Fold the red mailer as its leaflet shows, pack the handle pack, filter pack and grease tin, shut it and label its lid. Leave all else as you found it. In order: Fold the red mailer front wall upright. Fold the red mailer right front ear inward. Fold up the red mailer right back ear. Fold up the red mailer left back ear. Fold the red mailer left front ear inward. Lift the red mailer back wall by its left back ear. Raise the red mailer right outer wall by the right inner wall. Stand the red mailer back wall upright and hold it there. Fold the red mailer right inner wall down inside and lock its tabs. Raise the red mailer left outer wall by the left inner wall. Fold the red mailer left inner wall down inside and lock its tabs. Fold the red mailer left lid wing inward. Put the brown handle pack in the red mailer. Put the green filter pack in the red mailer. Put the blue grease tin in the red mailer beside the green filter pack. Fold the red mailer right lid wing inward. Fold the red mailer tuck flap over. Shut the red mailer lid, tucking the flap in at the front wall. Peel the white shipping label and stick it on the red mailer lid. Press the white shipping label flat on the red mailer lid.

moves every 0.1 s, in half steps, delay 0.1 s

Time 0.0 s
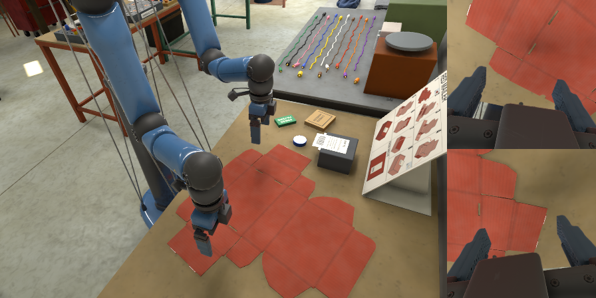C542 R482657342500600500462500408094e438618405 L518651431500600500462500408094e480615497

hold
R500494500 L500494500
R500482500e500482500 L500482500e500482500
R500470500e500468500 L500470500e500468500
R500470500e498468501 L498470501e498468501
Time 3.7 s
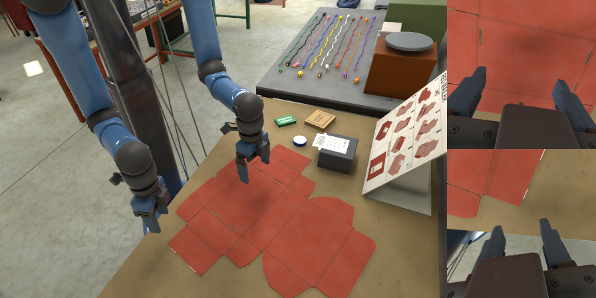C542 R444661358501600497487497401049e398619421 L512664400506600494432500427094e480615476

R552522610497456499500 L540556526495500494500
R552524610499456498500 L526560514496500495500
R552524610499454498500 L515562504496502495500
R551524609499454498500 L500560491495500494500
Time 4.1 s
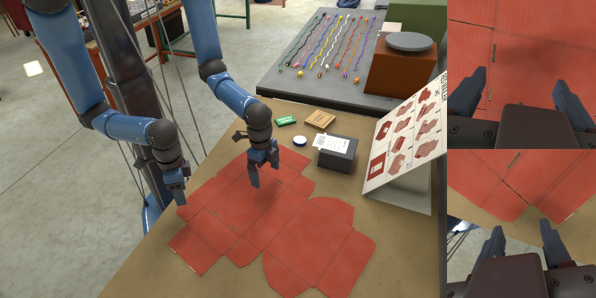C542 R455666383502600495521495402049e389619429 L520677404510599490432500427094e480617482

R550528607500456500500 L489558485498500495500
R552536601500456500500 L489544490
R550548592499456498500 L496528495
R543568566499458498500 L500520500
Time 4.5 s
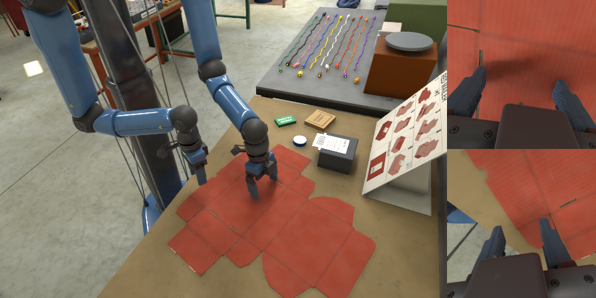C542 R466673406504600494553493416049e385619426 L519688402513599489431501427094e480616481

R532578542500464500500 L500518500
R519552522502478499500 L499514503
R509518505
L499514503500500500500
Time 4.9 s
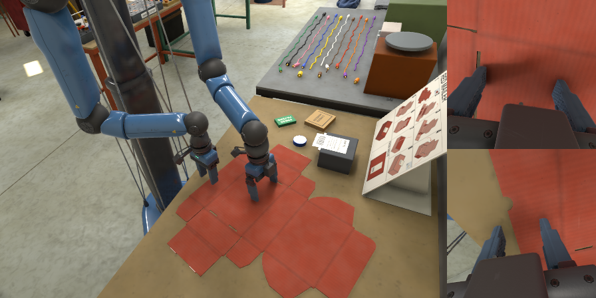C542 R471685414505600494570492429049e389619424 L519690402513598488431500427094e480616480

hold
hold
hold
hold
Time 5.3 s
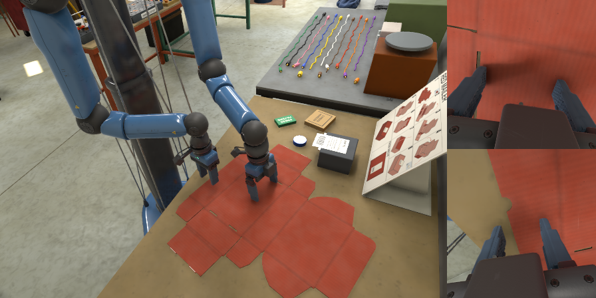C542 R471685414505600495570493429049e389619424 L519690402513598488431500427094e480616480

R504500498
hold
R504500498
hold
hold
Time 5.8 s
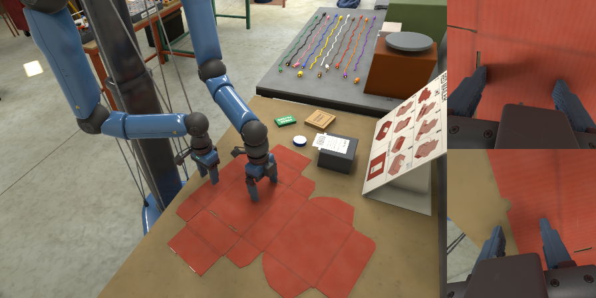C542 R472685414505600495570493429049e390619424 L519690402513598488431500427094e480616480

hold
R504516498 L499516503
R505532498 L501520502
R506530495 L501526502
R507520492 L499530503
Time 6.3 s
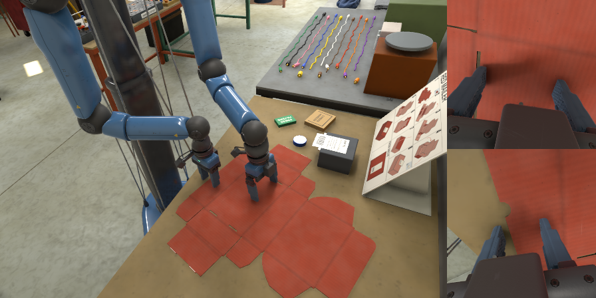C542 R472689414505600495570493429049e391619424 L519690402513598488431500427094e480616480

R512510488 L499532503
R517506484
R520506482
R517504484
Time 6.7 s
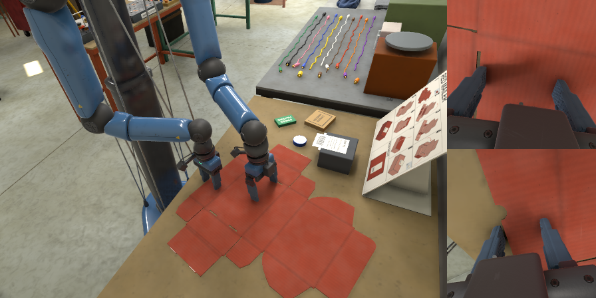C542 R473690413504600496570494429050e393619424 L519690402513598487431500427094e480616480

R516498486504502489500
R516492486511502482500
R516488486516500473500
R515486489517498470500
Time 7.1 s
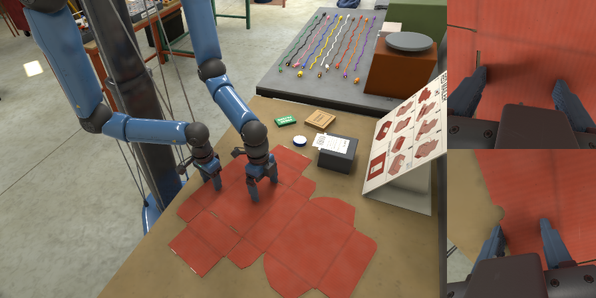C542 R474690412511599503570494428050e391619424 L519690401514598487431500427094e480616480

R517476490509492476500
R521466488497486484500
R528458483491490484500
R533452476489498485500
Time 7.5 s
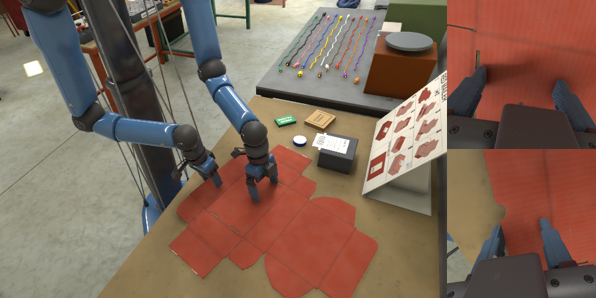C542 R475685411525597509574487434051e385619426 L519690401514598487432500427094e480616480

R541456469491504489500
R545468464493506494500
R538484472
hold
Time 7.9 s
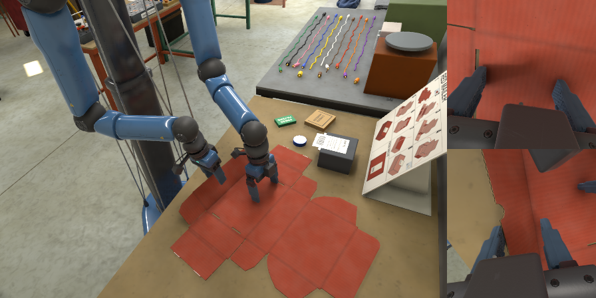C542 R480676406528596504572482434051e387619426 L519690401515598487432500427094e480616480

hold
hold
R538498463496502495500
R556490440495502498500
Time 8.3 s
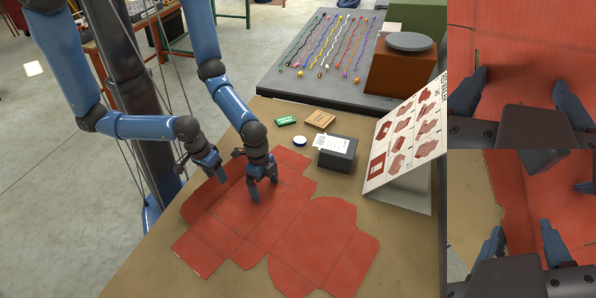C542 R481675405528596505573482434051e388619426 L519690401515598486432500427094e480616480

R555496436493502499500
R545504445494502496500
R538512452493502494500
R532518459492502493500
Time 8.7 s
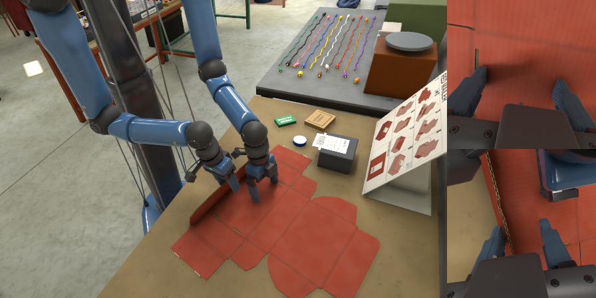C542 R492674394529596502572479434050e399619422 L519690401514598487432500427094e480616480

R528524465490502492500
R526530471489502490500
R518530477490500493500
R508524483494500496500
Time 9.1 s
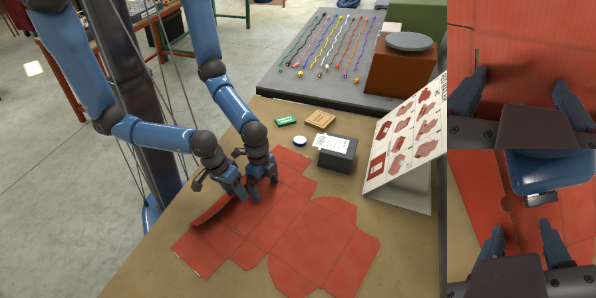C542 R497679388535593496569471434050e403619421 L519690401514598487432500427094e480616480

R481504487494500496500
R448482491
R426472492
R422472491497500499500
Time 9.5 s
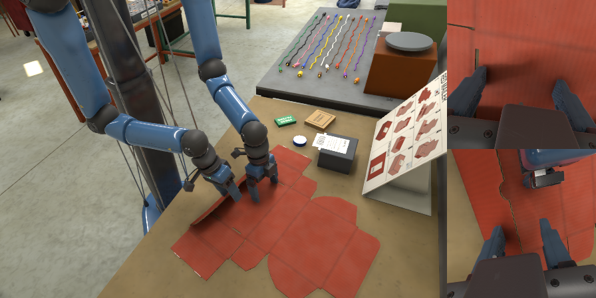C542 R490676387537593494568468435050e397619423 L519690401514598487432500427094e480616480

R419484486
R420500479496500502500
R432520467492502506500
R445538455484504514500 L496532511503502503500
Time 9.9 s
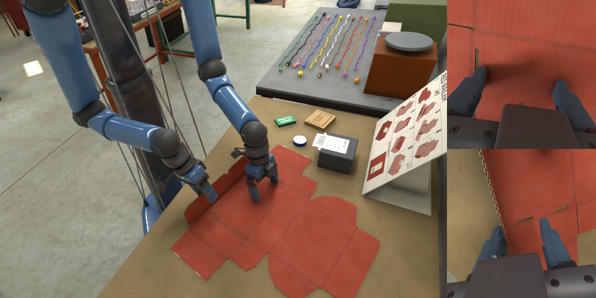C542 R472674384537592491568466435049e384618431 L519690401514598487432500427094e480616480

R454548446481504517500
R466548443481506517500
R499526444491516509500
R533500446504526498500
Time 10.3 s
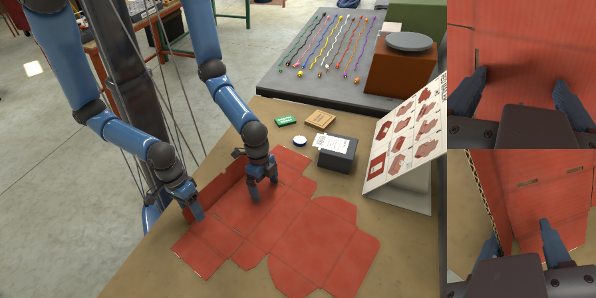C542 R463683373526594478569466436050e383618433 L519690401514598487432500427094e480616480

R552490455510536493500
R563490469511542491500
R566488495511544491500
R563488518511544491500
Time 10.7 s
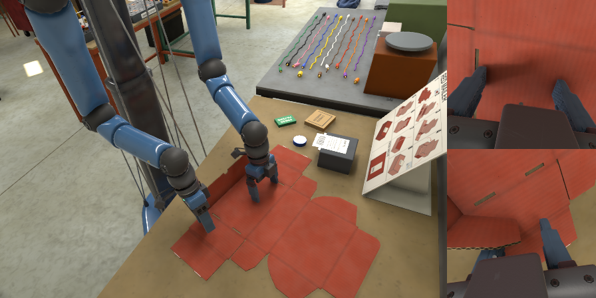C542 R474681365525594478546468417050e394619425 L519690401514598487432500427094e480616480

R551494541512544488500
R535500559512544488500
R517506562511540491500 L496532511
R503510556511536491500
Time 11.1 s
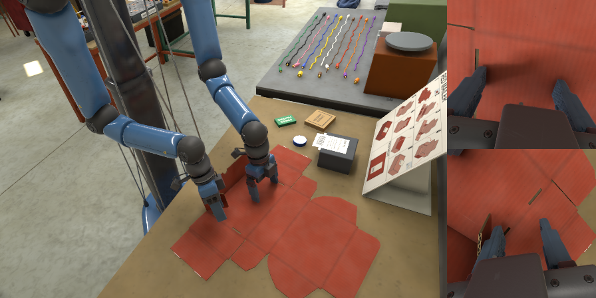C542 R483679375526594477514473405049e397619423 L519690401514598487432500427094e480616480

R494512545509530491500
R495510528509526496500
R514504487513528501500
R535498447518530505500
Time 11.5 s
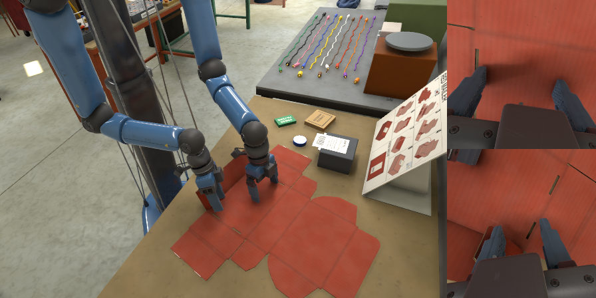C542 R482681383525594478490480403049e393619425 L519690401514598487432500427094e480616479

R546496427521532508500
R544498423521532508500
R535502421521532508500
R523508419519532509500
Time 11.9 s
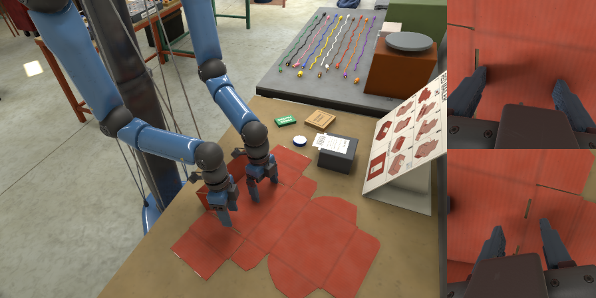C542 R491681368515598488467493406049e410618416 L519690401513598487432500427094e480616480

R518512417519530509500
R515516416519530507500
R513518417519532507500
R514516424519530507500
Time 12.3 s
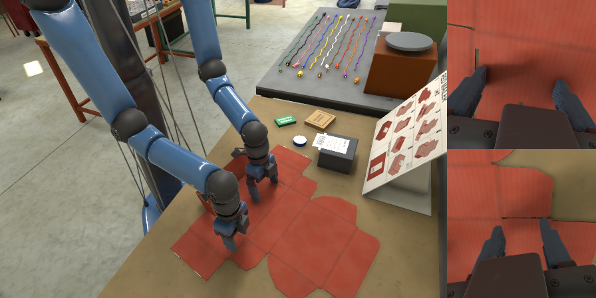C542 R494683350508600500446504416049e426611400 L519690401514598487432500427094e480616480

R509510452511518506500
hold
R500504500
hold
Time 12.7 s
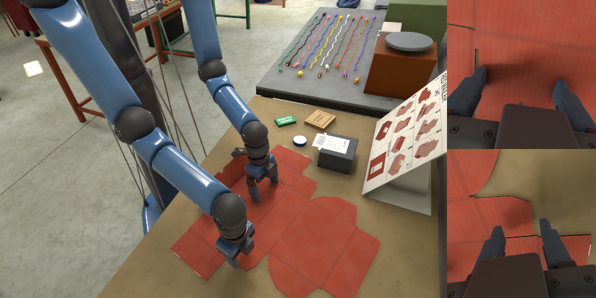C542 R495685342505600506436508423049e436603388 L519690401513598488432500427094e480616480

hold
hold
R504506498
hold
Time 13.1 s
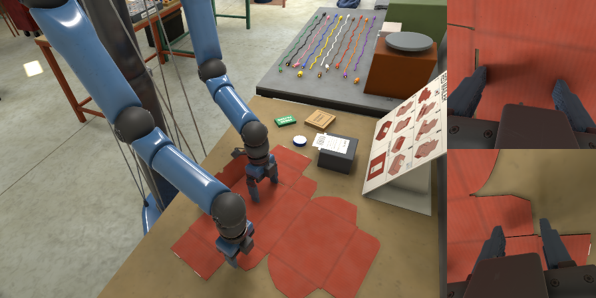C542 R495685342505600506436508423049e435603389 L519690401514598487432500427094e480616479

hold
hold
R504520500
R506536499
R507534501
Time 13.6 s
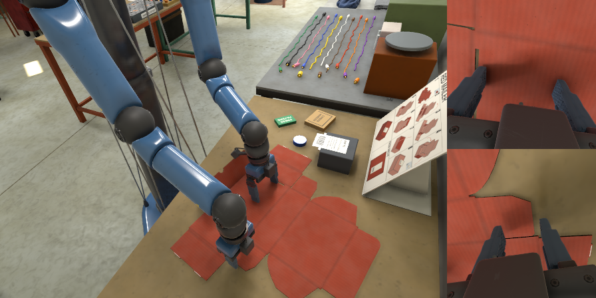C542 R495687342505600506436508423049e436603388 L519690401514598487432500427094e480616479

R507522501
R510512507
R515510513
R517510514
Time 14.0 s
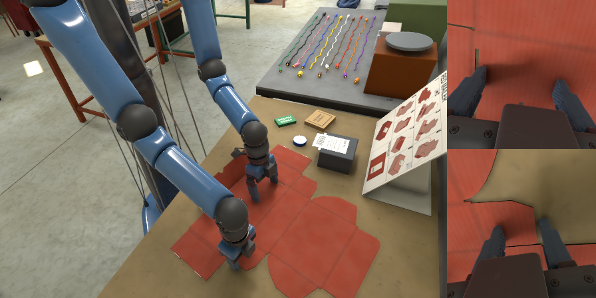C542 R496690342505600505436507423050e439601387 L519690401514598487432500427094e480616479

R514508511503498497500
R513502509498498490500
R513496509492498482500
R511492510486498473500
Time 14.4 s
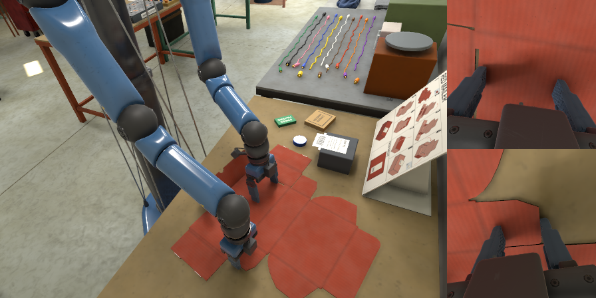C542 R497690344506600503437506423051e437603389 L519690401514598488432500427094e480616480

R512490512486502469500
R515482513496508476500
R516474515506512484500
R520466520512508488500
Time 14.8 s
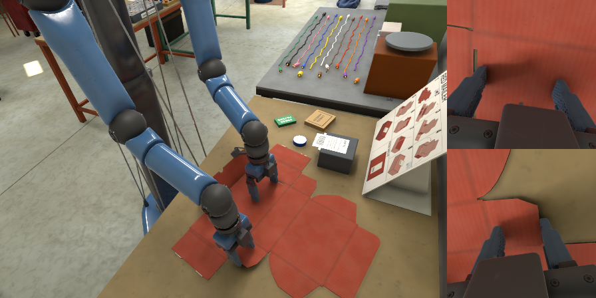C542 R498687344524597492436510424051e426611399 L519690401513598488432500426094e480616480

R526462528517502488500
R533468535517498494500
R536478541514496502500
R527496532510496502500
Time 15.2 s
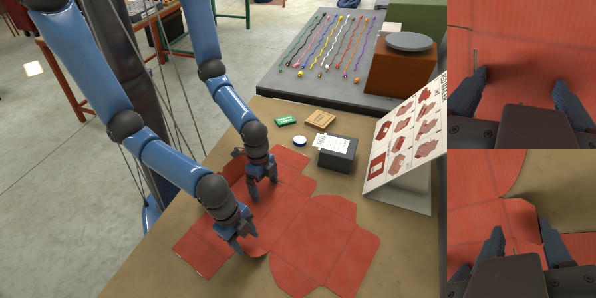C542 R502677348529596498434518427051e425612400 L519690401513598488432500426094e480616480

R516506510
hold
R504502498
R505500502503498501500
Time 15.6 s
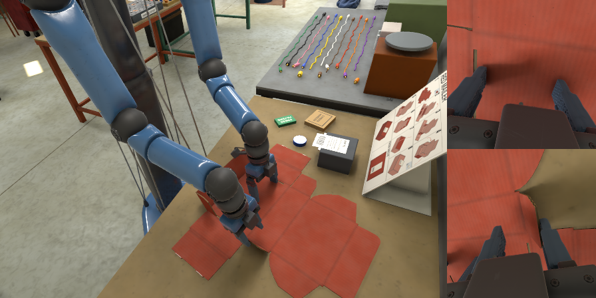C542 R505676352528596502435520426050e427611400 L519690402513598488432500426094e480616480

R522494519504494505500
R540490535508492507500
R545496541514494507500
R541506538519496503500
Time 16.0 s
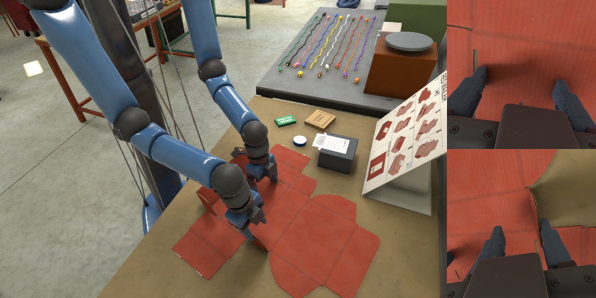C542 R509674357525597506437521425050e430610399 L519690401513598488432500426094e480616480

R535518535520498500500
R534526533518498496500
R529534526514498496500
R522538521507500497500
